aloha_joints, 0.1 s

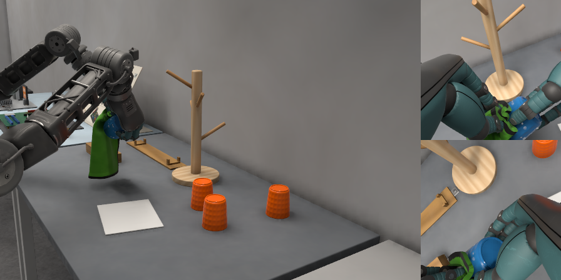R joints 4 12 -20 120 29 -89 104, 455 -40 991, 5 88 -47, 47 -44 -76, 42, tips 15 17 124, 22 74 126, 3 75 126, -13 64 121. L joints 16 17 -38 123 12 -84 51, 456 6 1017, -1 -34 -94, -100 6 -1, 2, tips 16 -33 125, 22 -51 126, 4 -49 126, -12 -47 122. Torso joints 453. Base. Camera 7 -1094 1262, 55 79 -27, 82 -56 2
[0.274, 0.297, -0.670, 2.154, 0.205, -1.459, 0.886, 0.02, 0.016, -0.033, 0.125, 0.022, -0.051, 0.126, 0.004, -0.049, 0.126, -0.012, -0.047, 0.122, 0.070, 0.207, -0.345, 2.103, 0.498, -1.558, 1.807, 0.44, 0.015, 0.017, 0.124, 0.022, 0.074, 0.126, 0.003, 0.075, 0.126, -0.013, 0.064, 0.121, 0.453, 0.000, 0.000, 0.000]

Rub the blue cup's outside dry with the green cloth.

[0.272, 0.297, -0.671, 2.152, 0.203, -1.456, 0.887, 0.00, 0.021, -0.079, 0.099, 0.017, -0.022, 0.110, 0.005, -0.034, 0.117, -0.012, -0.047, 0.122, 0.062, 0.214, -0.349, 2.109, 0.499, -1.528, 1.784, 0.29, 0.017, 0.044, 0.117, 0.021, 0.056, 0.122, 0.005, 0.063, 0.122, -0.012, 0.062, 0.121, 0.453, 0.000, 0.000, 0.000]
